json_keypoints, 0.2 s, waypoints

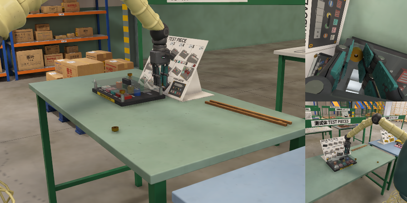R 913 -122 83, 0 0 -100, -98 22 0, 21. Base. Camera -302 -1289 466, 68 68 -27, 70 -71 -3
{"arm": {"points": [912.7, -122.5, 202.7, 932.6, -126.6, 82.7, 892.6, -117.6, 82.8]}, "base": [0.0, 0.0, 0.000]}

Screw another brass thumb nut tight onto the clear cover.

{"arm": {"points": [913.3, -121.7, 201.4, 920.8, -128.4, 81.4, 905.6, -115.5, 81.4]}, "base": [-0.1, 0.0, -0.001]}
